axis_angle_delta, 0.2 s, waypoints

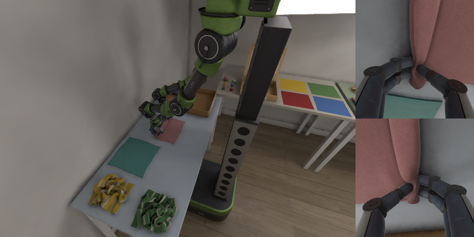R 454 -94 823, 2 0 -100, 100 0 2, 6, tips 0 -11 143, 12 12 145, -12 11 145. L 453 92 823, 2 0 -100, -100 0 -2, 5, tips 0 11 143, 12 -10 144, -12 -11 144. Base. Camera -20 869 1760, 27 -70 -66, -93 -36 0

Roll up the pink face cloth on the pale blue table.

right position: -0.7 0.0 0.3; rotation: -0.01 -1.00 0.00 10.9; gripper: 0.0; thumb: 0.0 1.1 -0.5; index: 0.0 -0.9 -0.3; middle: 0.0 -0.8 -0.2
left position: -0.8 0.0 0.2; rotation: -0.01 -1.00 0.00 10.9; gripper: 0.0; thumb: 0.0 -1.0 -0.4; index: 0.0 0.6 -0.2; middle: 0.0 0.7 -0.2
